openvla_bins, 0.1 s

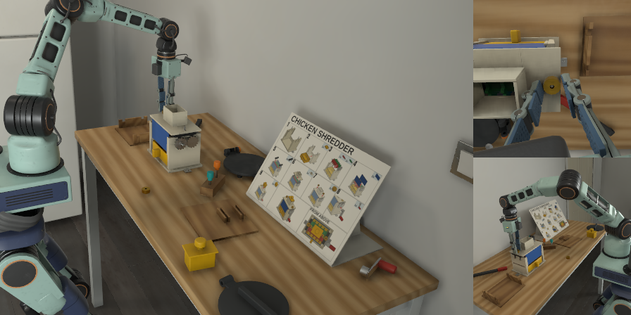R -256 -182 1876, -7 90 42, -70 -35 63, 32. Base. Camera 827, 7 -90 -43

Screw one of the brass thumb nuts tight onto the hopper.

129 126 128 130 112 119 60 128 128 128
